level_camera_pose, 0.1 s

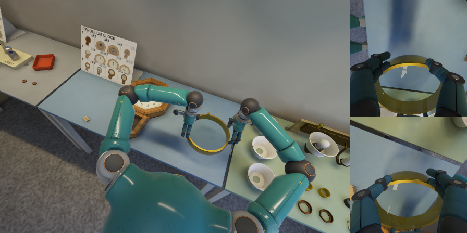R 352 757 423, 0 100 -1, -1 -1 -100, 76, tips 0 -46 145, 12 45 146, -12 49 146. L 118 757 453, -1 100 1, 24 -1 97, 76, tips 0 46 146, 12 -46 147, -12 -48 146. Base. Camera 907, 6 82 57, 100 -7 0
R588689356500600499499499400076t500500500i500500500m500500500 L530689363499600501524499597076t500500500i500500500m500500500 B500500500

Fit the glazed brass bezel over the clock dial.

R587689356499600499499499400073t500501500m500496500 L530689363500600501525499597061t500499500m500504500 B503519493
